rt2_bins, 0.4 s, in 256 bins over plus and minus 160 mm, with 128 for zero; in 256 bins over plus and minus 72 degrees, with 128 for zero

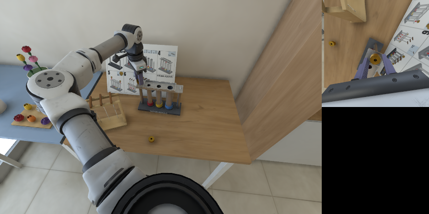R 817 174 974, 0 -1 -100, 83 56 -1, 38. Base. Head 6 50. Camera 247 8 1458, 64 7 -77, 10 -99 0

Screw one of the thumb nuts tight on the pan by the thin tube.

0 128 128 128 128 128 128 199 128 128 128 128 128
